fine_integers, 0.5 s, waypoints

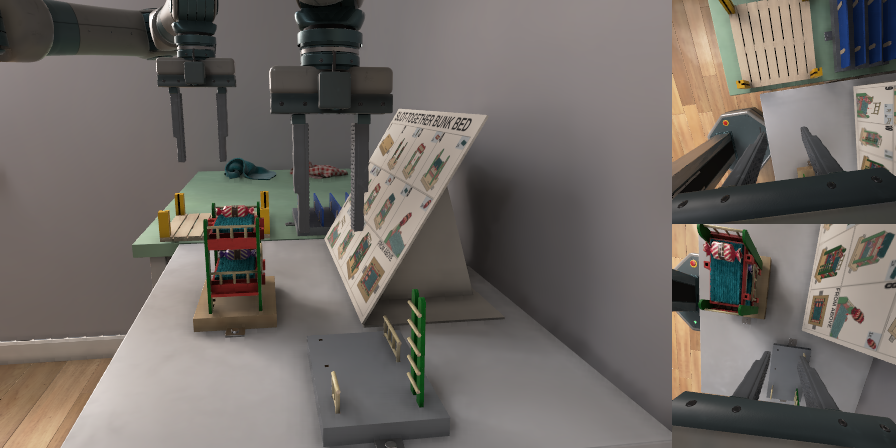R 596 -95 951, -1 -5 -100, 100 0 -1, 49. L 412 300 987, 0 0 -100, 100 0 0, 60. Base. Camera 527 -668 1085, 13 96 -23, 99 -13 0
59620,-9516,95085,21976,21975,-682,4887,41200,29961,98690,-22247,-22175,1,6044,0,0,0

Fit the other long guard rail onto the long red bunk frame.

65316,-17216,89603,22209,22220,-67,4134,41202,29947,98693,-22243,-22174,-24,6044,7,-6,-2
